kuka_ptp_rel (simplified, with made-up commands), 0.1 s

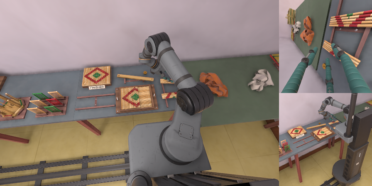R joints 26 -45 76 80 -70 74 -15, 557 -160 72, -12 -75 -65, -82 44 -37, 58. Torso joints 787. Base. Head -6 61. Camera 6 161 868, 48 -5 -87, -11 -99 0

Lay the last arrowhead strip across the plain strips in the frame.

PTP_REL {A1 0.08, A2 -0.02, A3 0.06, A4 0.04, A5 -0.04, A6 -0.14, A7 0.12}
